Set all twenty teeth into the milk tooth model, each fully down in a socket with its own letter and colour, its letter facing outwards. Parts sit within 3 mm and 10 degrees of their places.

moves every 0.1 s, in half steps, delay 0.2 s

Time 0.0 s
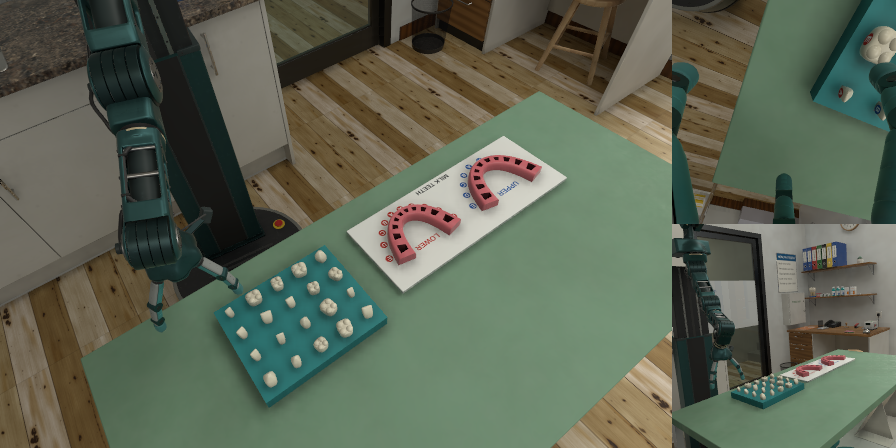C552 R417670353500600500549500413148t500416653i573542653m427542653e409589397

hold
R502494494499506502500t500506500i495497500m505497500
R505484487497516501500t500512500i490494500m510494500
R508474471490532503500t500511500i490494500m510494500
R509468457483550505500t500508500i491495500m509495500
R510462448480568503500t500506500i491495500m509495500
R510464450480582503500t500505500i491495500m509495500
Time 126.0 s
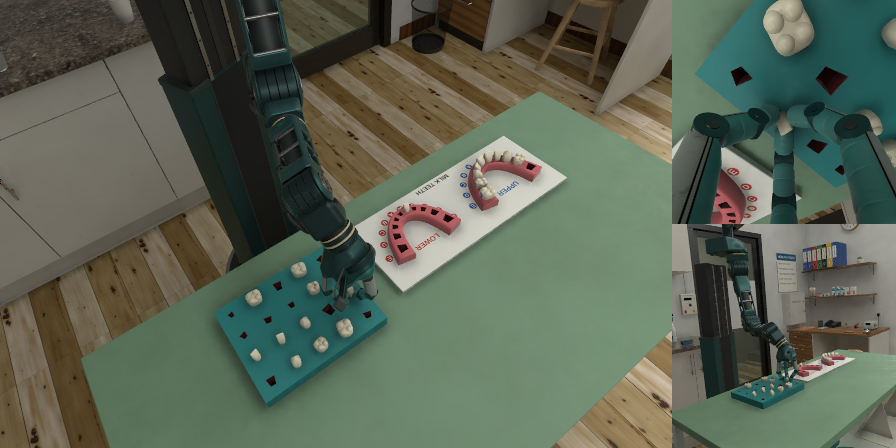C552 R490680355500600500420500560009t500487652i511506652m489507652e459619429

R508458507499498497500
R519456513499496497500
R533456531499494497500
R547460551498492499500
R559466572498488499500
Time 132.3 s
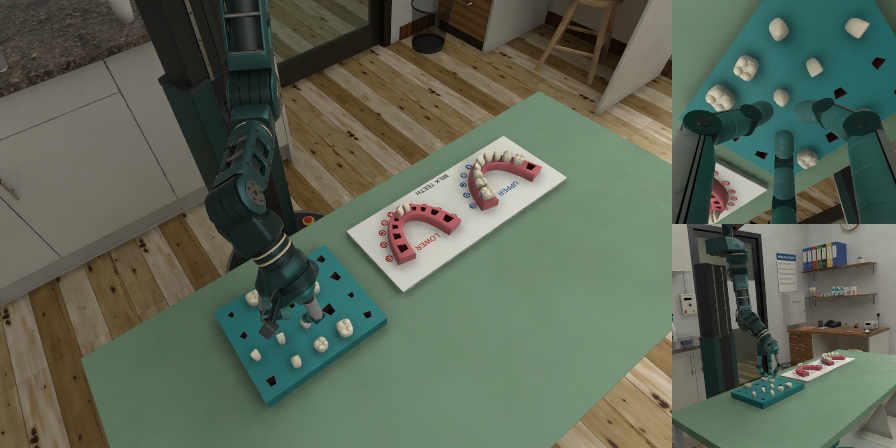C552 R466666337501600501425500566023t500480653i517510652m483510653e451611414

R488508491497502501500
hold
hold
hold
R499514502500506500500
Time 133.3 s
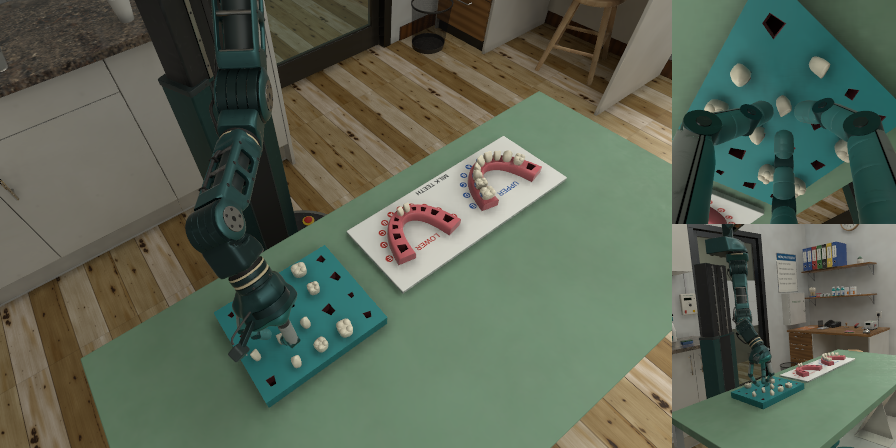C552 R458674333500600500430500572023t500480653i517510652m483510653e448608411

R500520500
R500512500t500503500i498499500m503498500
Rt500505500i496498500m505497500
Rt500505500i496498500
Rt500505500i496498500m505497500
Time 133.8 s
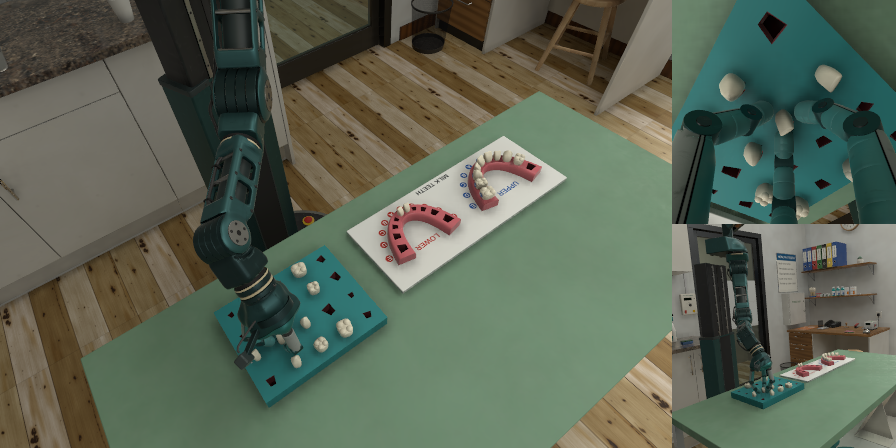C552 R459680332500600500430500572021t500481653i517510652m484509653e448607409

Rt500505500i496497500m505497500
Rt500502499i499499499m502499499
Rt500504497i494497496m506497496
Rt500507496i491495495m509495495
hold
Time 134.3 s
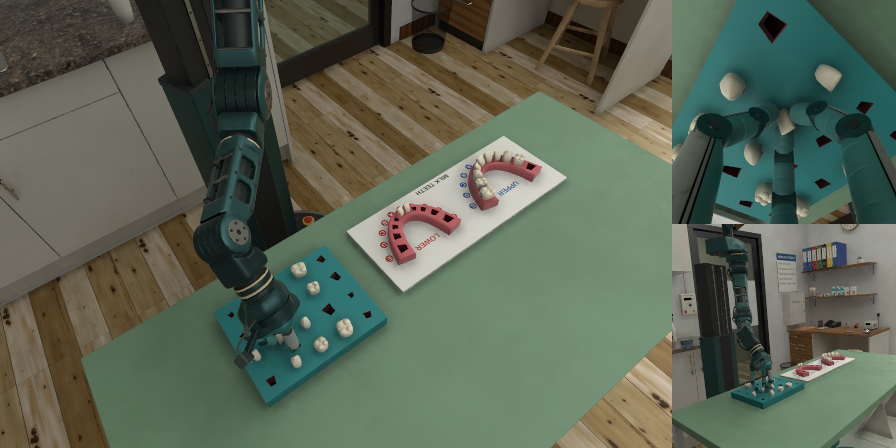C552 R459680333501600500430500572012t500486653i513508653m488507653e448607409

R500496500i493496496
R500486500
R500472500
R502464501
R509458505503496499500
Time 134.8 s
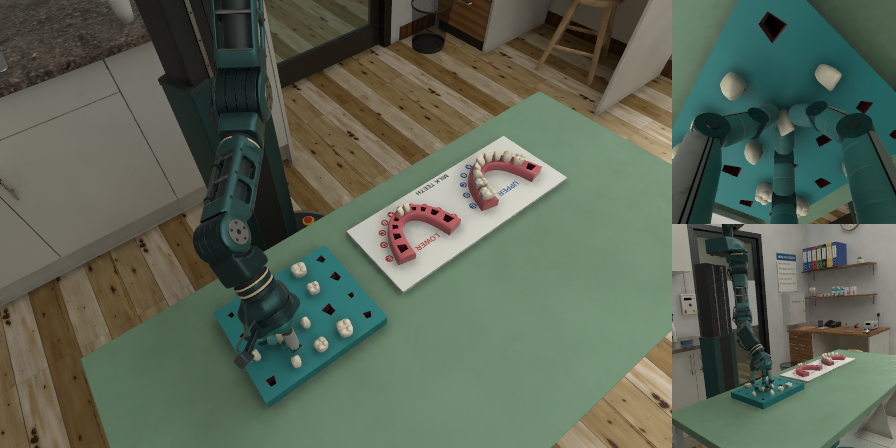C552 R459680332500600500430500572010t500487652i512507652m489506652e448608410

R521456512503492497500
R546456525504486495500
R569460540503478497500
R585466559504472499500
R594474575504470499500
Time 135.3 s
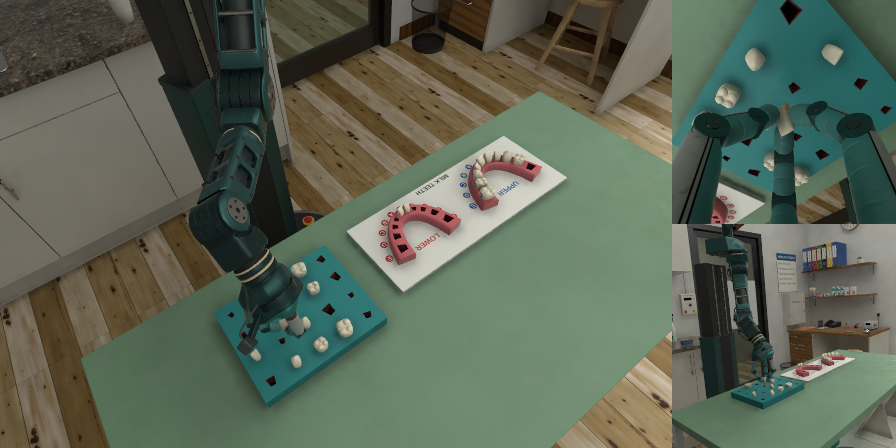C552 R463669335502600501426501568010t500487652i512507652m489506652e449610412

R593486589504470499500
R586494597504470501500
R581500600502470501500
R579502599500470500500
R576502600500470500500
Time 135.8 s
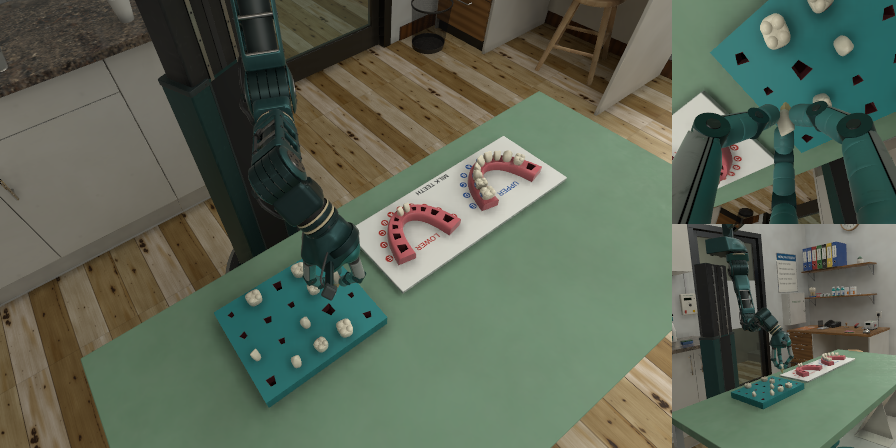C552 R484663353502600504412499548010t500487652i512507652m489506652e457617425

R572500601498470499500
R565500602496470499500
R559502600496472499500
R547506587498476499500
R536512571499480497500
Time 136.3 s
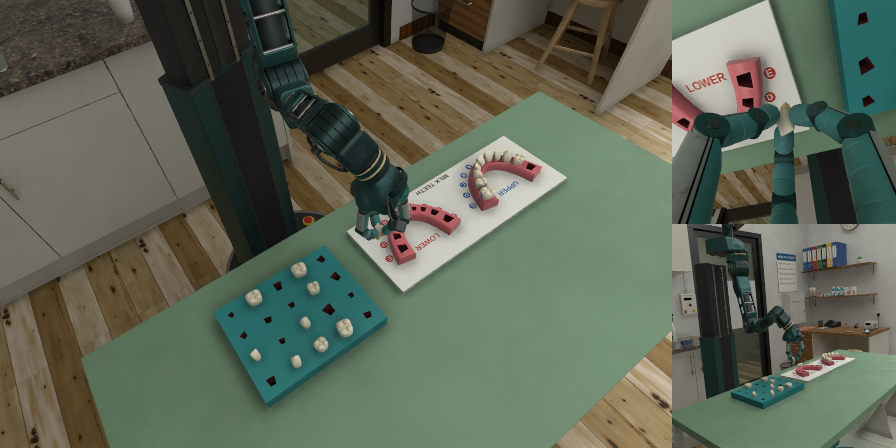C552 R506663382500600502402499520010t500487652i512507652m489506652e460623441

R523516547501486498500
R513516528500492500500
R506510513
hold
R500500500501500498500
